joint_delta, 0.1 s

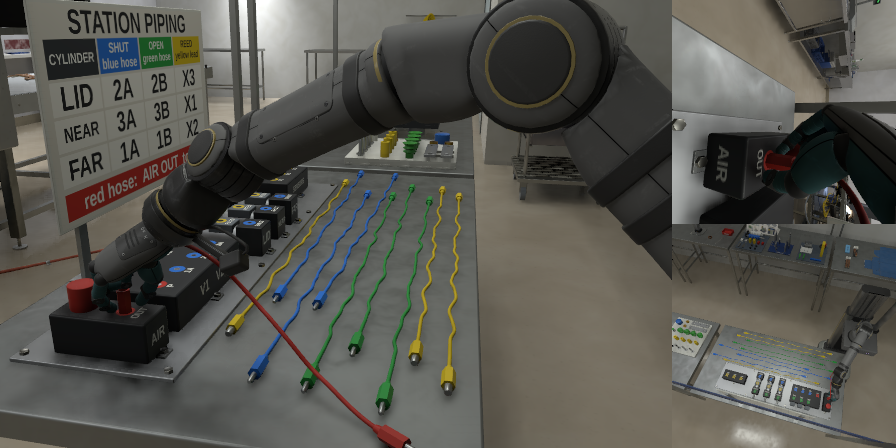R joints 25 40 4 76 35 25 -98, 645 -194 63, 30 -44 -85, 80 60 -3, 10, tips 12 24 104, 13 57 105, 5 37 56. Torso joints 503. Base. Camera 295 355 357, 18 -93 -31, -98 -20 0

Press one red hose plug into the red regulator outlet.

R477495476503492488539501t500500500i500499500m500500504 B500500500
